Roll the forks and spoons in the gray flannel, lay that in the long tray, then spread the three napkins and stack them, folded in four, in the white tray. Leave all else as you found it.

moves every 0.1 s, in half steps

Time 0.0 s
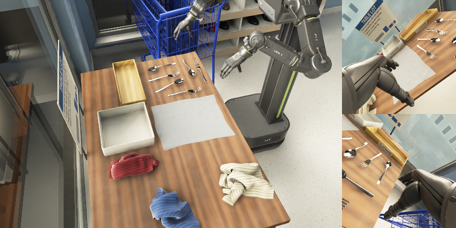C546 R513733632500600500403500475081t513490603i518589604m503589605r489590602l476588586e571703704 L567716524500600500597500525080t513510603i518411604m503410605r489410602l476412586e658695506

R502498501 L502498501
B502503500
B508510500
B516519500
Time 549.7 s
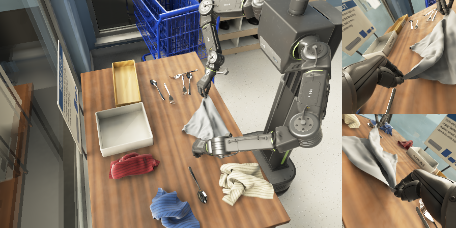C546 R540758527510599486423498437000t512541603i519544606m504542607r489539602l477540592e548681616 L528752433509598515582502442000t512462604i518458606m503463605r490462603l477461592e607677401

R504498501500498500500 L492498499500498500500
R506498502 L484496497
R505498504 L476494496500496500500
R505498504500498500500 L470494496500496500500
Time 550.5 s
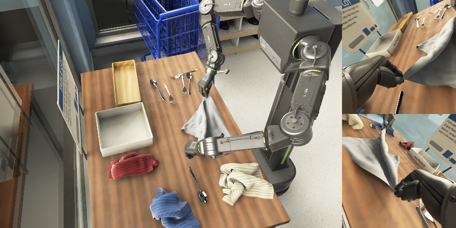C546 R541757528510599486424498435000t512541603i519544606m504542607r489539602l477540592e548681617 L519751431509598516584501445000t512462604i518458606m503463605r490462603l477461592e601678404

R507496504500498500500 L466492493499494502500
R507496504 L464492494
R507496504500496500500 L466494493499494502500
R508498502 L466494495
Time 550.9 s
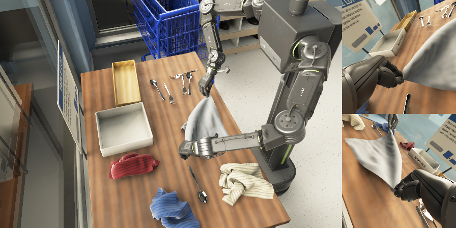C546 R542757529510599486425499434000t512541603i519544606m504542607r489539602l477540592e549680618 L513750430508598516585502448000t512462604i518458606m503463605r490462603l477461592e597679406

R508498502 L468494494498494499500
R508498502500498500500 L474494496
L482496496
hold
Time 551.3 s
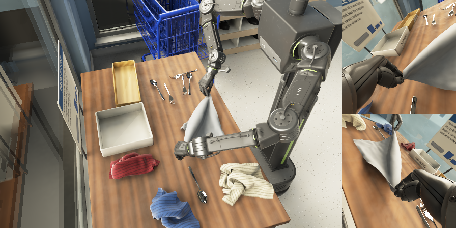C546 R543757529510599486426499433000t512541603i519544606m504542607r489539602l477540592e549680618 L508750429508598516586501449000t512462604i518458606m503463605r490462603l477461592e593680409

hold
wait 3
R502504501
R501512496
R502520494
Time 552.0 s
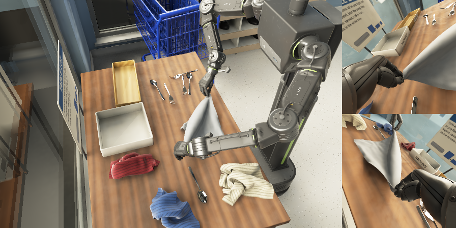C546 R543758529510599487426499433000t512541603i519544606m504542607r489539602l477540592e549681618 L508750429508598516586501449000t512462604i518458606m503463605r490462603l477461592e592680409

R503526491
R503526491
R502522492
R501512496
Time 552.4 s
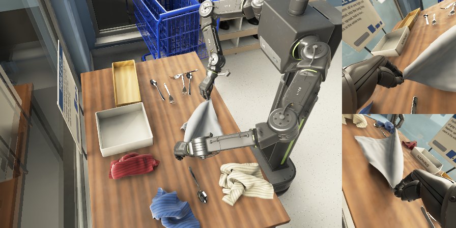C546 R543762527511599487426499433000t512541603i519544606m504542607r489539602l477540592e549684616 L508750429508598516586501449000t512462604i518458606m503463605r490462603l477461592e592680409

hold
hold
hold
Rt504523487i497482492m500490494r500502500l499502500
Rt502503497i499498498m499506499r499510501l498509501
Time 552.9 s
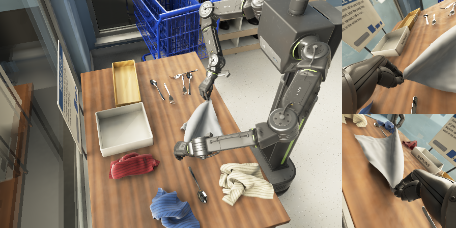C546 R543763527510599486426499433000t513541603i519544606m504542607r489540602l476541592e549684615 L508750429508598516586501449000t512462604i518458606m503463605r490462603l477461592e592680409

Rt500478502i500517501m499519499r499523501l498523501
Rt500471502i499522500m499524499r500526500l500524500
Rt501468501i498520498m500522498
Rt500484499i499512498m500511498r501509499l501508499
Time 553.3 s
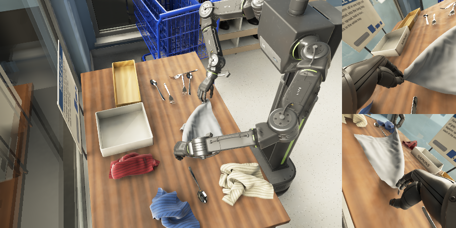C546 R543763527510599487426499433035t513516605i518563606m503564606r489565603l475565593e549684615 L508750429508598516586501449000t512462604i518458606m503463605r490462603l477461592e592680409

Rt500495499i500504499m500504499r501504499l502505499
Ri500501500l501503499
R502498501r500501500
R502496501m500499500
R503488499
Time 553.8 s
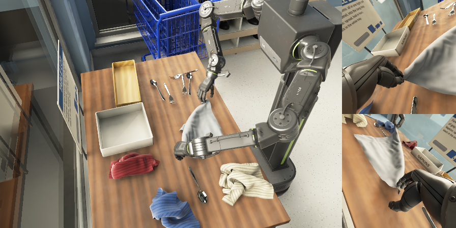C546 R543763527510599486426499433045t513511604i518568605m503568605r490568602l477569591e549684615 L508750429508598516586501449000t512462604i518458606m503463605r490462603l477461592e592680409

R504476495e491484497
R505460491e487476496
R509448486
R511448474
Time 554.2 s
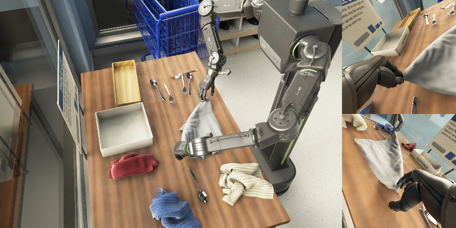C546 R543758526510599486426498433044t513511604i518568605m503567605r489568602l477569591e547681615 L508750429508598516586501449000t512462604i518458606m503463605r490462603l477461592e592680409

R514458452502502501500
R516476427503506503500
R517492403505510504500e458536391
R520504389507510504500e461544369
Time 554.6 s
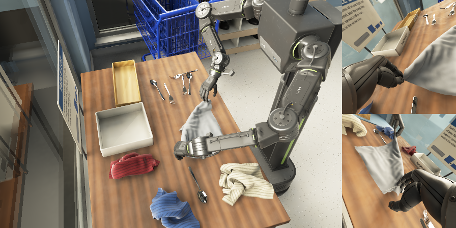C546 R545752516509599488424499435044t513511604i517568605m503567605r489568602l477569591e542683606 L508750429508598515586501449000t512462604i518458606m503463605r490462603l477461592e592680409

R523510379507512504500e467544357
R524512377506512506500e480544355
R524512377506512506500e495542355
R523512379506512506500e507538357
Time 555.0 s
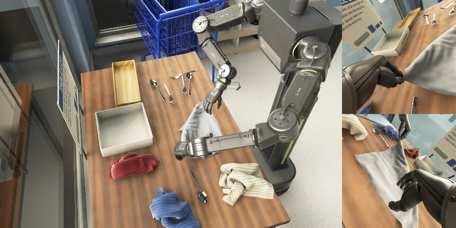C546 R548754495506600492420500440044t513511604i517568605m503567605r489568602l477569591e538691582 L508750429508598516586501450000t512462604i518458606m503463605r490462603l477461592e593680409

R523512379506512506500e516532360
R523512379506512506500e527528361
R523512379506510508500e538522365 Le495496503
R522512383506510508500e551528376
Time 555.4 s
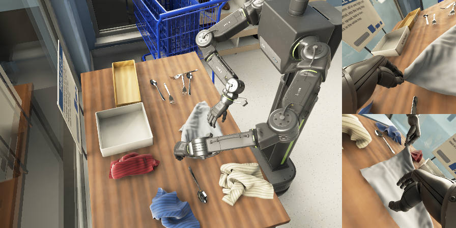C546 R551757475502600496416500446044t513511604i517568605m503567605r489568602l477569591e541696558 L508750428508598516586501449000t512462604i518458606m503463605r490462603l477461592e593680409

R520512389504510506500e565538391
R518516407504510506500e570546414
R514522433e567548442
R509530461e557546468
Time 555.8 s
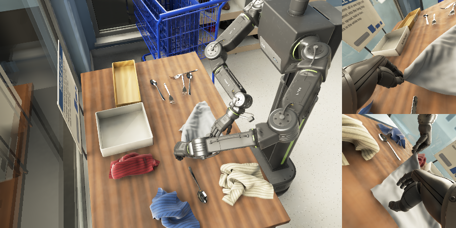C546 R554759458500600500413499450044t513511604i517568605m503567605r489568602l477569591e552702542 L508750428508598516586501450000t512462604i518458606m503463605r490462603l477461592e592679409

R503536484499502502500e545544492
R499538496e537540502
R499536502e532534506
R501532504e525526506
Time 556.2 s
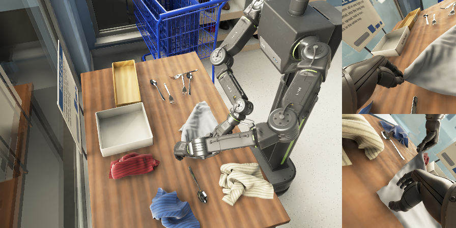C546 R554765455499600500413499451044t513511604i517568605m503567605r489568602l477569591e559709541 L508750429508598516586501449000t512462604i518458606m503463605r490462603l477461592e592679409

R501524503e522522505
R501516504e516516503
hold
hold
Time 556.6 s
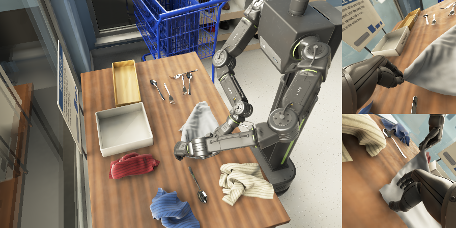C546 R554768455499600500413499451044t513511604i517568605m503567605r489568602l477569591e562712541 L508750429508598516586501449000t512462604i518458606m503463605r490462603l477461592e592679409

Rt500500501
hold
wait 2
Rt500505500i500495500m500495500r500495500l500494500
hold
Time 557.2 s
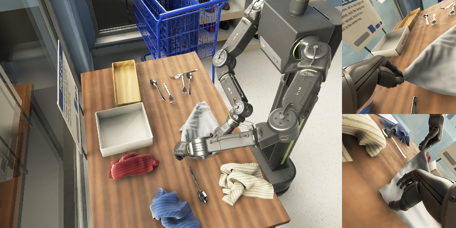C546 R554768455499600500413499451041t512511605i517565605m503565605r489566602l477566591e562712541 L508750429508598516586501449000t512462604i518458606m503463605r490462603l477461592e592679409

Ri500495500r500495500l500494500
Rt500505500i500496500m500496500r500495500l500494500
Ri500496500m500496500r500495500l500494500
Rt500505500i500496500m500496500r500494500l500495500
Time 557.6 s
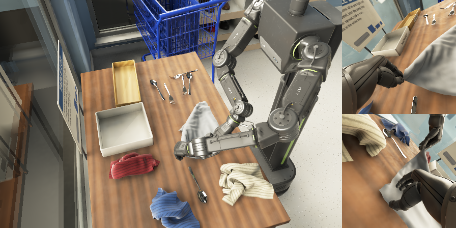C546 R555768455499600500413499451035t512512605i517560605m503560605r489560602l476559591e562712541 L508750429508598516586501449000t512462604i518458606m503463605r490462603l477461592e592679409

Rt500505500i500496500m500496500r500494500l500495500
Rt500506500i500496500m500496500r500494500l500495500
Ri500496500m500496500r500494500l501495500
Rt500507499i500496500m500496500r500494500l501495500
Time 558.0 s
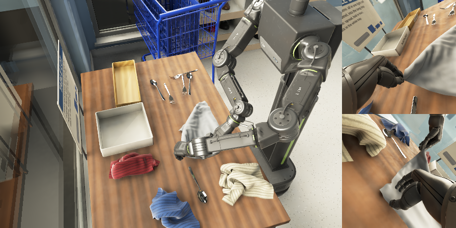C546 R555768455499600500413499451028t512514605i517555605m503555605r489552602l477553592e562712541 L508750429508598516586501449000t512462604i518458606m503463605r490462603l477461592e592679409

Rt501507499i500496500m500496500r500494500l500495500
Rt501507500i500496500m500496500r500494500l500496500
Ri500496500m500496500r500494500l500496500
Rt500506500i500496500m500496500r500494500l500495500
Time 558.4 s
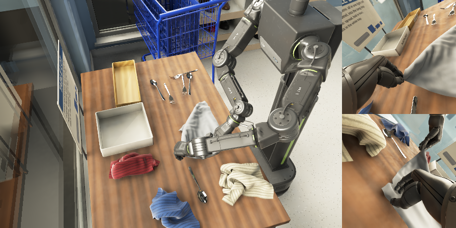C546 R555768455499600500413499451019t512519605i517550605m503550605r489545603l477547592e562712541 L508750429508598516586501449000t512462604i518458606m503463605r490462603l477461592e592679409

Rt500507500i500495500m500496500r500494500l500495500
Rt500508500i500495500m500496500r500494499l500495500
Rt501507500i500495500m500495500l500495500
Rt501508500i500495500m500495500
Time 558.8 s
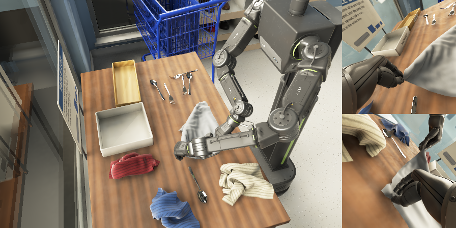C546 R555768455499600500413499451009t512524605i517545605m503546605r489539602l476542592e562712541 L508750429508598516586501449000t512462604i518458606m503463605r490462603l477461592e592679409

Rt501508499i500495499m500495500
Rt501508499i500494498m500495500
Rt500508499m500495500
Rt501509498i500498499m500499499
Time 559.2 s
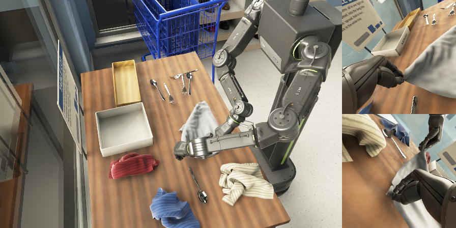C546 R554768455499600499413499451000t512528605i518541605m503540606r489538602l476540592e562712541 L508750429508598516586501449000t512462604i518458606m503463605r490462603l477461592e592679409

Rt502522492i499491496m501496497
Rt504532484i498484493m501492495
Rt505534482i498482491
hold
Rm501490495
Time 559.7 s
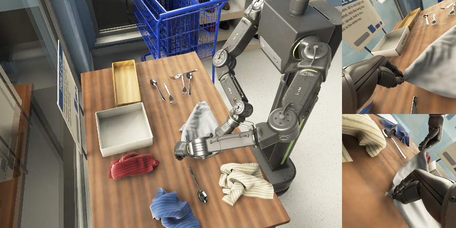C546 R554768455499600499413499451000t512530605i517541605m503541605r489538602l476540592e562712541 L508750429508598516586501449000t512462604i518458606m503463605r490462603l477461592e592679409

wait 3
Ri498482491
hold
hold
R499502504t505534482
R499496504 L501498503
R496486505 L503496503
